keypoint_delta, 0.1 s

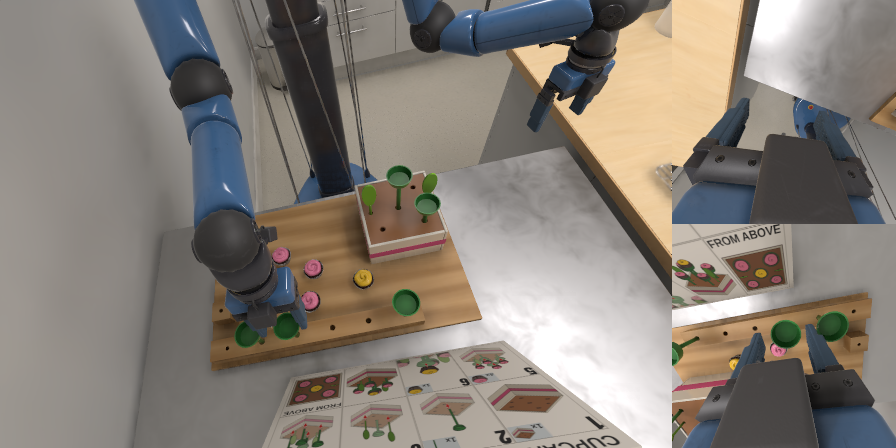R -172 542 132, 3 98 -21, -99 0 -16, 60. L 398 550 552, 0 100 0, -94 0 -35, 94. Base. Camera 697, -13 86 50, 99 15 0

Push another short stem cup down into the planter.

R500503500 L500500500 B500500500
